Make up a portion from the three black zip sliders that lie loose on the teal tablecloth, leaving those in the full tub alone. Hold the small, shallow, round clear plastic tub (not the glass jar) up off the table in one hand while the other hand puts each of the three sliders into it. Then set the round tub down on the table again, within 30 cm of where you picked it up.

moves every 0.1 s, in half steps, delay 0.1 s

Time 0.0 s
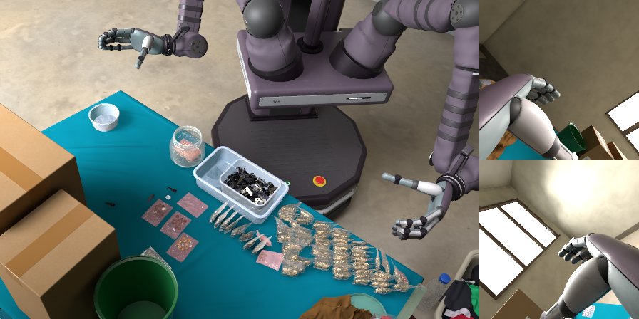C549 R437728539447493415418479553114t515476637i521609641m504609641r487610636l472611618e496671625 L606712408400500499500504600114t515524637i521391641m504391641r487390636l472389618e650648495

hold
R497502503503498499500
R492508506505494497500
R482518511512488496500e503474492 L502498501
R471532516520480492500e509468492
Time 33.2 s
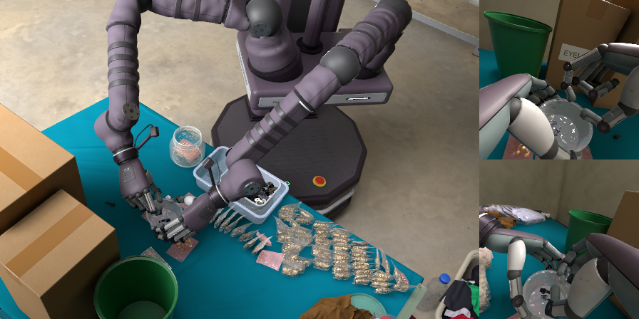C549 R473771438550585484508478403008t516524622i517559623m507535574r491533565l477533558e450686549 L478780436429564528536500593083t515507640i521408641m504410640r488413636l472410620e583691494

R382510574514522490500r500499504l500499503
R382522574514522490500m500500503
R382530574514522490500
R385540573514522490500
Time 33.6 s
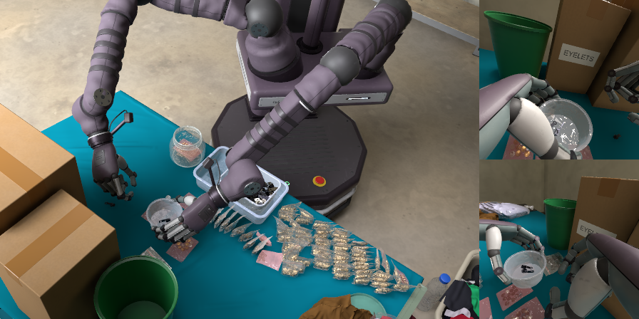C549 R454772449553584485494486401011t516522622i516561623m506535579r491532570l478531562e450685558 L478780436429564528536500593083t515507640i521408641m504410640r488413636l472410620e583691494

R390552570514524490500
R400566564514522490500
R421582552514522490500
R445584536513518494500
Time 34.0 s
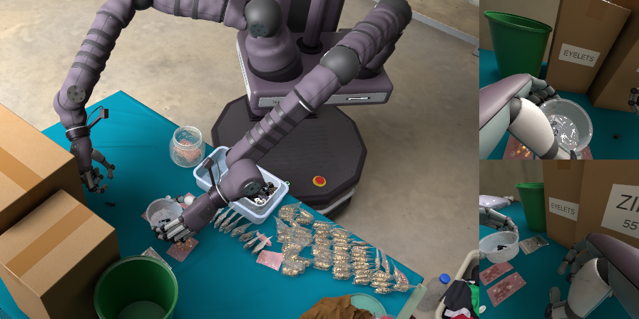C549 R435782460556581484480495402011t516522622i516561623m506535580r491532570l477531562e450692562 L478780436429564528536500593083t515507640i521408641m504410640r488413636l472410620e583691494

R470572521508512496500e498542482
R486548510504506499500
R497526503
hold
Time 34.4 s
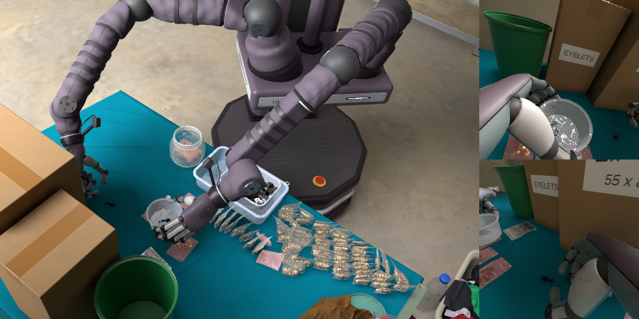C549 R430793464557581484474500404011t516522622i516561623m506535580r491532570l477531562e449699560 L478780436429564528536500593083t515507640i521408641m504410640r488413636l472410620e583691494

hold
hold
hold
R510502495
R520508486
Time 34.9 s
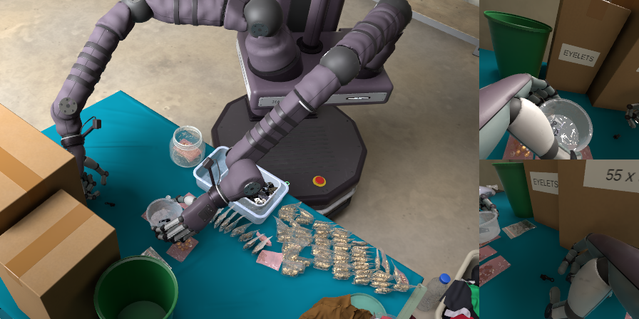C549 R430794464557581484473500404011t516522622i516561623m506535580r491532570l477531562e449700560 L478780436429564528536500593083t515507640i521408641m504410640r488413636l472410620e583691494

R532520475
R538528469
R536534470
R529534478t500501500
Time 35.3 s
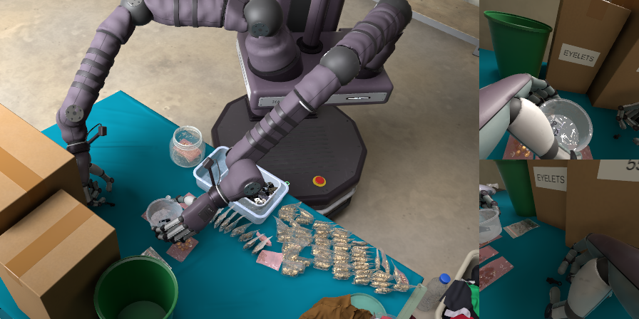C549 R435798460557581484474500404011t516522622i516561623m506535580r491532570l477531562e449701558 L478780436429564528536500593083t515507640i521408641m504410640r488413636l472410620e583691494

R516530489t500503499i500497499m500500499r500500499
R508520494t500505500i500495500m500500501r500500501
R503512499m500500501
Ri500496500m500500501r500500501
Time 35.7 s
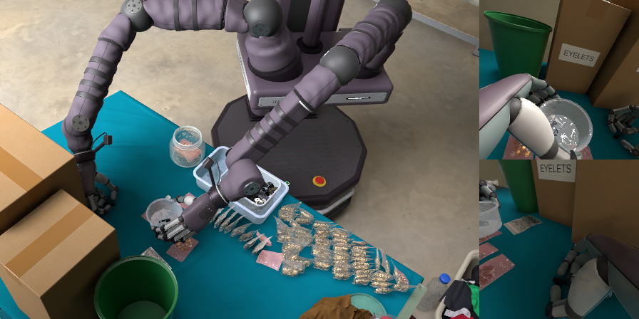C549 R438803457557581484474500404006t516526622i516559623m506535580r491532570l477531562e449705555 L478780436429564528536500593083t515507640i521408641m504410640r488413636l472410620e583691494

Rt500502500i500495500
hold
Rt500503500i500495500
Rt500503500i500495500 Lt501491501i500507500m499502500
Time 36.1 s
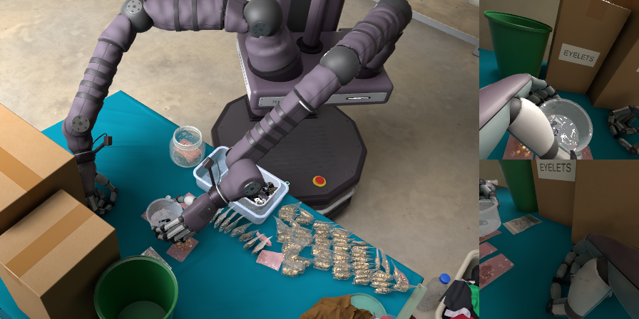C549 R438803457557581484473500404001t517528622i517554623m507535580r491532571l477531562e449705555 L478780436429564528536500593083t515507640i521408641m504410640r488413636l472410620e583691494

Rt500503500i500495500
Rt500503500i500495500
R503494503t500500499i501498499r500500499
R503484503t500503498i501496497m500500497r500500497l500501498
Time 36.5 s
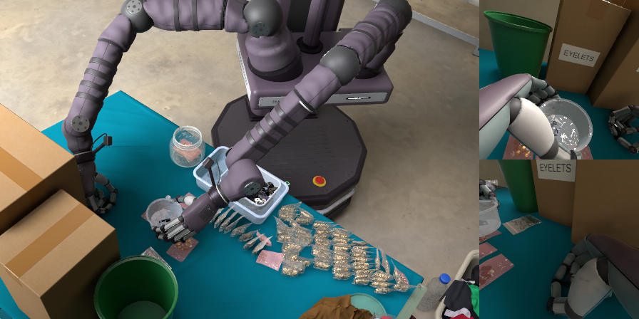C549 R437803457557581484473500404000t517530622i517551624m507535580r491532571l477531562e449705555 L478780436429564528536500593083t515507640i521408641m503410640r488413636l472410620e583691494

R504460501t500506497i501493495m500500496r500500496l500501497
R504430499497498503500t500504498i500496497m500500496r500500496
R512402496494496506500t500502499i500498498m500500496r500501496l500501497
R525382489491494508500m500500496r500501496l500501497
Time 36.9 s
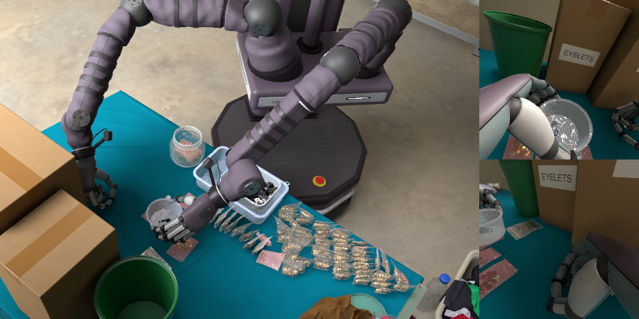C549 R438796457556581484474499403000t517530621i517551623m507535576r491532566l477532559e449701556 L478780436429564528536500593083t515507640i521408641m503409640r488413636l472410620e583691494

R544378477489492509500m500500496r500501497l500501497
R568390462486492510500m500501497r500501497l500501497
R591410450485492512500i501496499m500501498r500501498
R606428443486492510500
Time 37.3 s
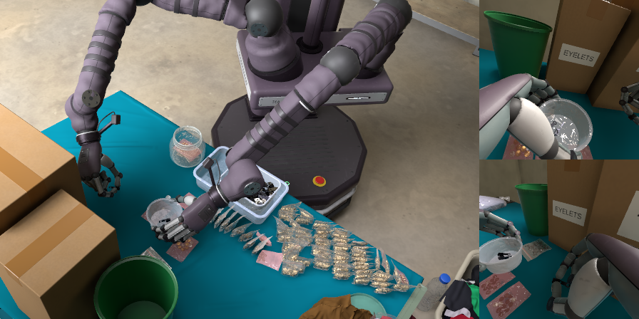C549 R446777452552583481478491403000t517530621i517552622m507535571r491534561l477534555e450687560 L478780436429564528536500593083t515507640i521408641m503409640r488413636l472410620e583691494

R612442437486492510500
R617454434485490512500
R617474434487490513500
R617498436487492513500
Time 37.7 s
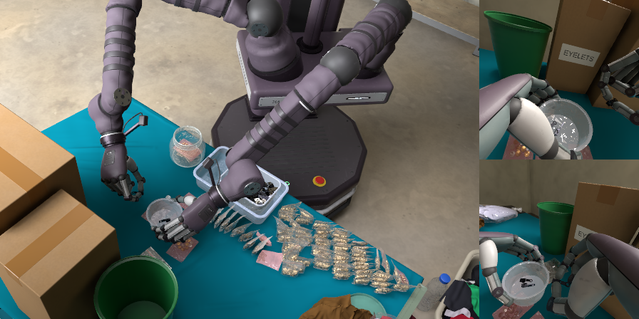C549 R464768441547585476484482403000t517530621i517551623m507536570r491534561l477534554e452677556 L478780436429564528536500593083t515507640i521408641m503409640r488413636l472410620e583691494

R598528447488494511500 Lt499491501m501503500
R569556464489494507500
R538564481
R517556493497498503500
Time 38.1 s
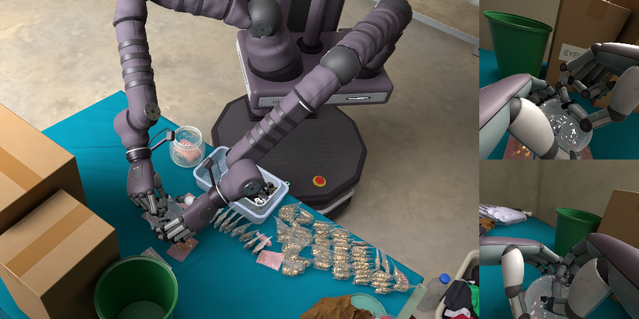C549 R479774433544586473489475404000t517530621i517551623m507536570r491534561l477534554e452675546 L478780436429564528536500593083t515507640i521408641m504409640r488413636l472410620e583691494

R507534498
R502516501
hold
hold
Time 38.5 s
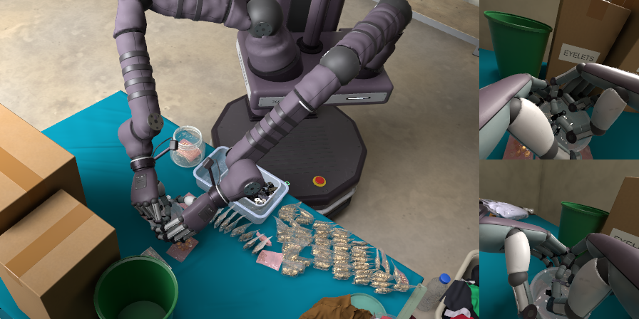C549 R480780432543586473490474404000t517530621i517551623m507536570r491534561l477534554e451682543 L478780436429564528536500593083t514507640i521408641m504409640r488413636l472410620e583691494

hold
Ri500497498
R499494502t500501500i500499500 Lt501491501
R496482507t500499500i500501500
R489468515498502499500t500496500i500503500
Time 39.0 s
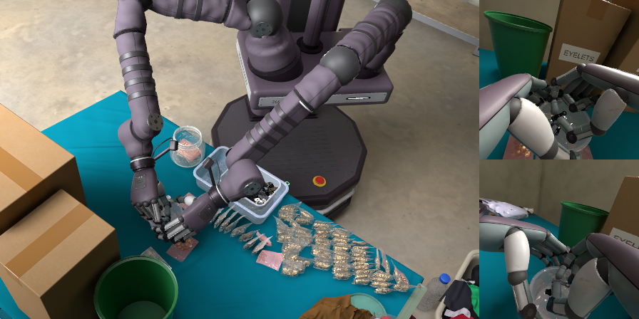C549 R480780432543586473490474404000t517530622i517551623m507536570r491534561l477534554e451682543 L478780436429564528536500593083t514507640i521408641m504409640r488413636l472410620e583691494

R470450534499508497500i500504500
R450438553500516494500t500498500i500505500m500500502r500499502l500499502 L501498504
R435436569502524488500t500501500m500499506r500498505l500498505 L493498515500502500500
R426438576501532485500i499501499m500499507r500499507l500498505 L483500530500506500500
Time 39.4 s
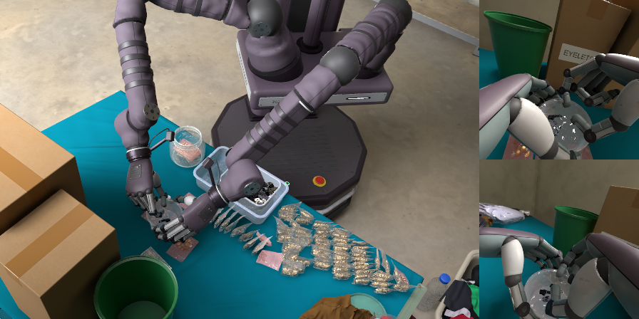C549 R476773436543585471486474404004t516526622i517555623m507536571r491534561l477534555e451677550 L478780436429564528536500593083t515507640i521408641m504410640r488413636l472410620e583691494

R422442581501536484500m500500506r500499506l500499505 L466504558500510500500
R421442583501536484500m500500504 L448508584500514500500e463502528
R421446585501536484500r500500502l500500502 L436510603498518499500e454504535
R421448585501536484500r500500501 L431514612500520500500e451512538
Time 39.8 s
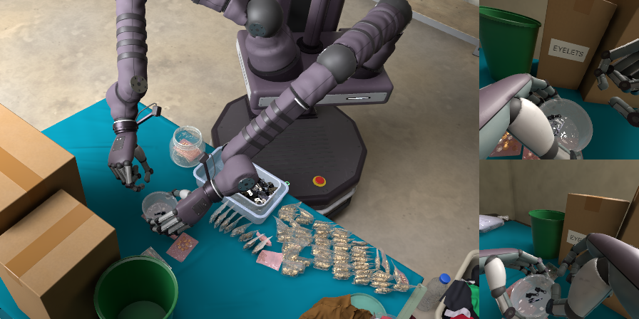C549 R463763449543582463465477409003t516527621i516557623m507535578r491532569l477532561e455670567 L473781444430564531541500591083t515507640i521408641m504410640r488413636l472410620e580690497

R421450585501538484500l500500501 L429518615500522500500
R421450585501538484500 L429522617500522500500
R421450585499538483500 L433526612499522502500
R421452583499536483500 L437532605499518502500
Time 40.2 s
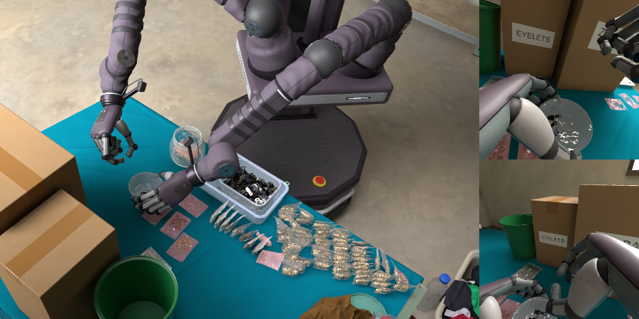C549 R449755463542578454444482419003t516528621i516557623m507535579r491532570l477532562e461663581 L461784463435564540552500586083t515507640i521408641m504410640r488413636l472410620e573693503

R425456578501534485500 L450538585499512502500
R435462569501530485500 L461538567
R452470554501524490500 L478536541500502500500
R469480536501516492500 L488528523
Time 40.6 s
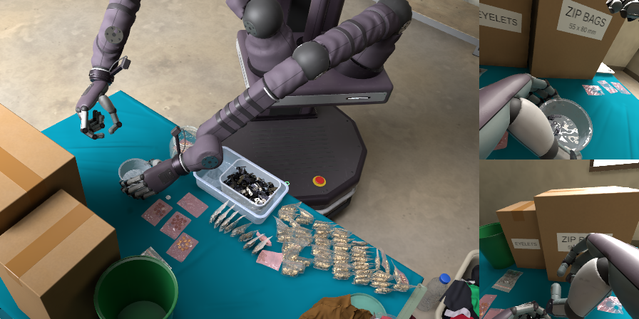C549 R436747475538575446427488432003t516528621i516557623m507535579r491532570l477532563e468658590 L451790479438564545559500581083t515507640i521408641m504410640r488413636l472410620e567700509

R483488520 L495516509
hold
hold
hold
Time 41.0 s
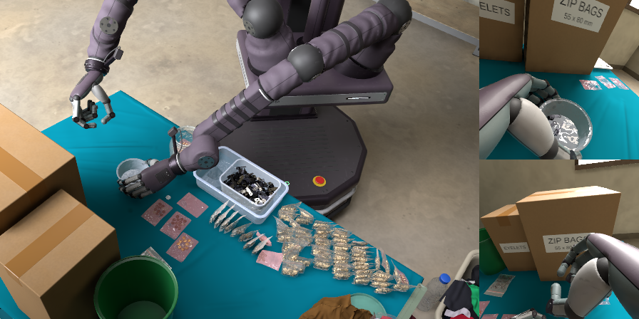C549 R431745480537574444422491437003t516528621i516557623m507535579r491532570l477532563e471656592 L450794481438564545559500581083t515507640i521408641m504410640r488413636l472410620e565703511

Lt502491501
hold
hold
hold
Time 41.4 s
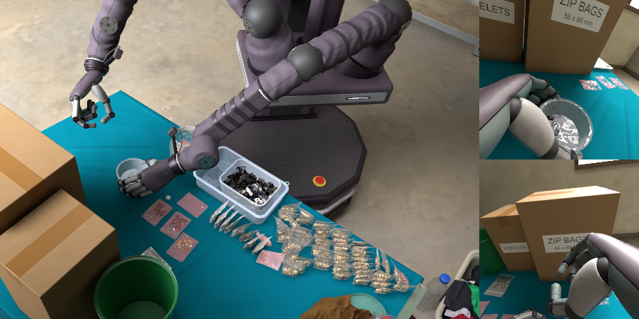C549 R431745480537574444423491437003t516528621i516557623m507535579r491532570l477532563e470656592 L450794482438564545559500581083t516507640i521408641m504410640r488413636l472410620e565703511

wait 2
L504498499t500495500i500504500m500501500
Lt499500500i500500501m500501500
L505498497t500502500i500498500m500498500r500498500l500498500
L505498497t500505500i500497500m500496500r500495500l500495500
L511494493t500510500i500490500m500488500r500485500l500486500
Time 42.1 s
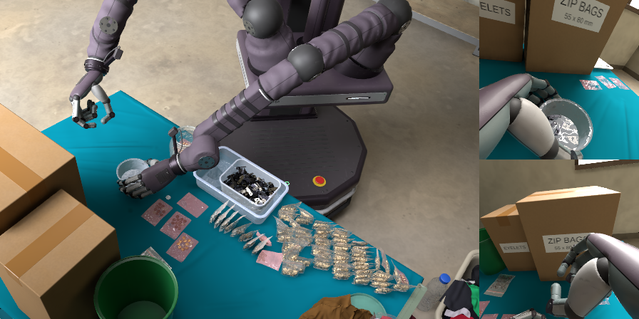C549 R431745480537574444423491437003t516528621i516557623m507535579r491532570l477532563e470656592 L450794481438564545559500581086t516508640i521406641m504409641r488413636l472410620e565703511

L519486487t500517497i500483499m500482500r500479500l500483499
L534472475t499512498i500487500m500487500r500485500
L548456465i500495500r500492500
L562440455l500498499e543428455
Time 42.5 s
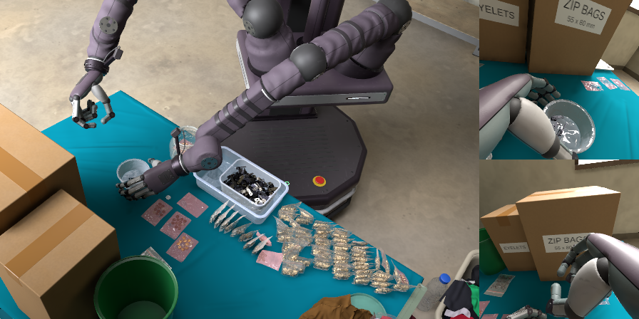C549 R431745480537574444423491437003t516528621i516557623m507535579r491532570l477532563e470656592 L452792479438564545559500581114t516524637i521390640m504392641r488392636l472391619e567700509

L569428452i500501500l500498499e552420452
L568426453e555422457
L560430459e555434462
R502498501 L546444469e544452470
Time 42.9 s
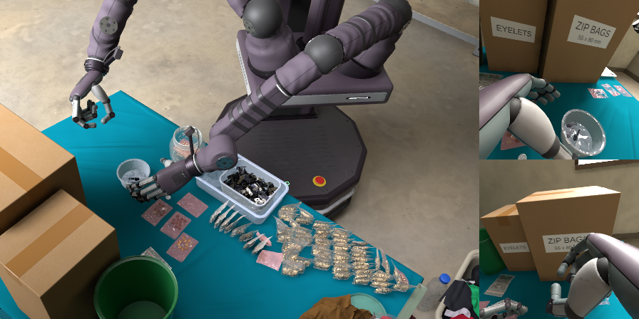C549 R431745480537574444423491437003t516528621i516557623m507535579r491532570l477532563e470656592 L463782471438564545558500581114t515525637i521391641m504391641r488390636l472389618e574687502

L530460479
L518478491
L508490496
hold
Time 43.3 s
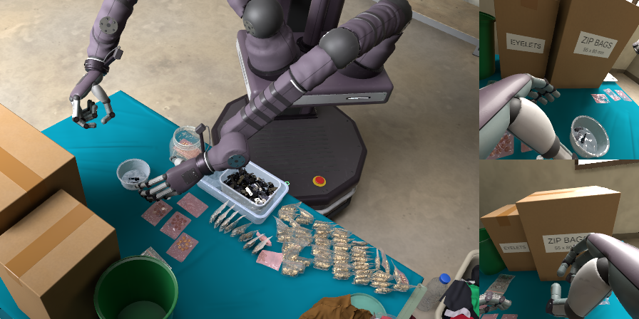C549 R431745480537574444423491437003t516528621i516557623m507535579r491532570l477532563e470656592 L469774467438564545559500581114t515525637i521391641m504391641r488390636l472389618e581680498

hold
hold
hold
hold
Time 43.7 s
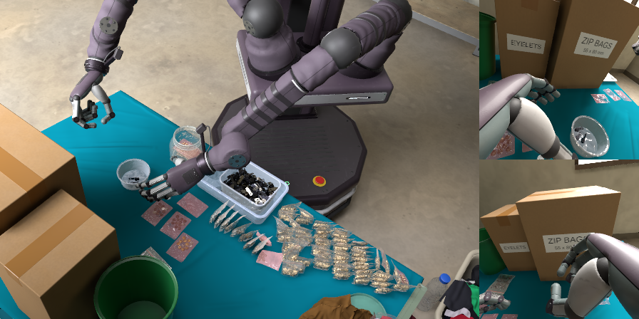C549 R431745480537574444423491437003t516528621i516557623m507535579r491532570l477532563e470656592 L469774467438564545559500581114t515525637i521391641m504391641r488390636l472389618e581680498

hold
hold
hold
hold
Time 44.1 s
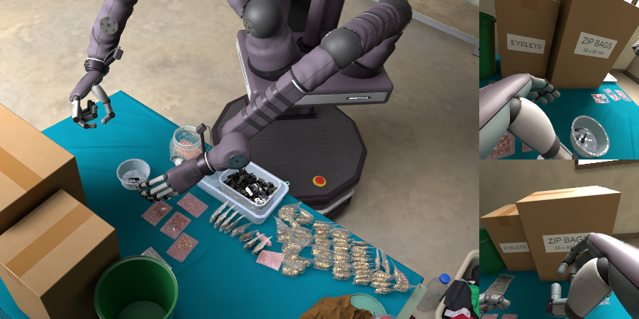C549 R431745480537574444423491437003t516528621i516557623m507535579r491532570l477532563e470656592 L469774467438564545559500581114t515525637i521391641m504391641r488390636l472389618e581680498

hold
hold
hold
hold
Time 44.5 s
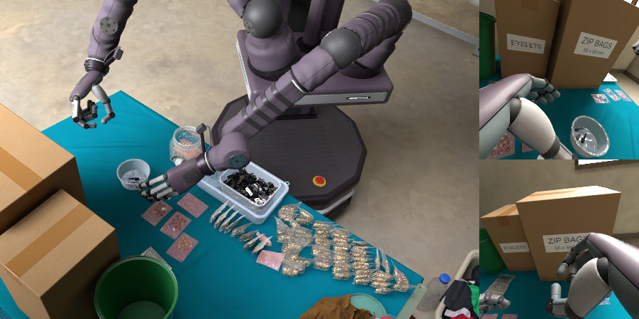C549 R431745480537574444423491437003t516528621i516557623m507535579r491532570l477532563e470656592 L469774467438564545559500581114t515525637i521391641m504391641r488390636l472389618e581680498

done
